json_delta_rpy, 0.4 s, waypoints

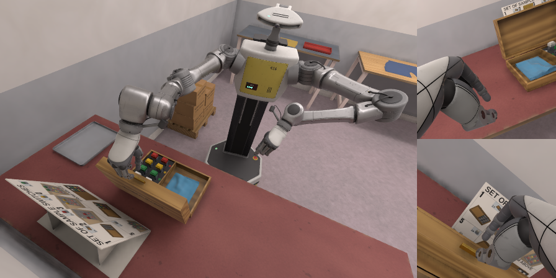R 871 -378 315, -11 3 -99, 97 -20 -11, 7, tips 16 34 134, 17 67 136, 7 47 80, -11 44 71. L 538 39 202, 6 -36 -93, -97 20 -14, 7, tips 16 -34 134, 17 -68 135, 7 -47 80, -11 -43 71. Base. Camera 1169 -109 847, -69 -10 -71, -23 97 10

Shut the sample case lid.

{"right": {"position": {"x": -9.2, "y": 2.5, "z": -42.7}, "rotation": {"roll": -0.2, "pitch": -0.6, "yaw": 0.5}, "thumb": {"thumb_x": -0.2, "thumb_y": -0.8, "thumb_z": 0.3}, "index": {"index_x": -0.1, "index_y": -0.1, "index_z": 0.0}, "middle": {"middle_x": 0.0, "middle_y": 0.0, "middle_z": -0.4}, "ring": {"ring_x": 0.0, "ring_y": 0.0, "ring_z": 0.1}}, "left": {"position": {"x": 0.2, "y": -0.5, "z": -0.1}, "thumb": {"thumb_x": -0.3, "thumb_y": -0.1, "thumb_z": 0.0}, "index": {"index_x": -0.3, "index_y": -0.7, "index_z": -0.1}, "middle": {"middle_x": 0.0, "middle_y": 0.0, "middle_z": 0.1}, "ring": {"ring_x": 0.0, "ring_y": -0.6, "ring_z": -0.6}}, "base": {"forward": -0.1, "left": 0.0, "turn_left": 0.0}}
